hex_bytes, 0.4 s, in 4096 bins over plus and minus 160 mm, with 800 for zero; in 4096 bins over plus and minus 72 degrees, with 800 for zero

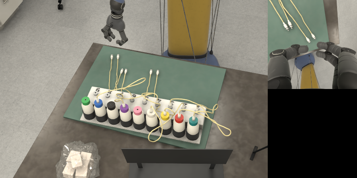R -223 1409 1532, -17 99 1, -78 -14 61, 23, tips 0 -23 159, 15 22 160, -15 22 160. Base. Camera 1548, -6 77 64, 100 8 0

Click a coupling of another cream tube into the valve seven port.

76D7DEA167FC7FE653D9F800800800800800800800800800800800800
